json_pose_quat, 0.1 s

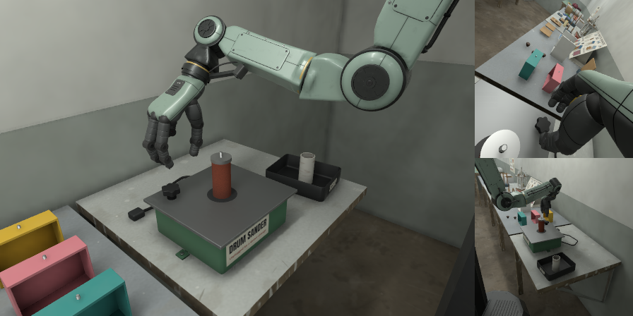R 369 392 110, 0 -1 -100, -40 92 -1, 52, tips 19 21 149, 31 92 150, 8 92 150, -13 48 79. Base. Camera -268 475 404, 85 -29 -43, -32 -95 0
{"arm": {"position": [0.369, 0.392, 0.110], "rotation": [0.002, 0.205, -0.979, 0.003], "gripper": 0.052, "thumb": [0.019, 0.021, 0.149], "index": [0.031, 0.092, 0.150], "middle": [0.008, 0.092, 0.150], "ring": [-0.013, 0.048, 0.079]}, "base": [0.000, 0.000, 0.000]}

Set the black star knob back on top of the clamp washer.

{"arm": {"position": [0.374, 0.414, 0.079], "rotation": [0.000, 0.203, -0.979, 0.000], "index": [0.031, 0.091, 0.150], "ring": [-0.013, 0.048, 0.080]}, "base": [0.000, 0.000, 0.001]}
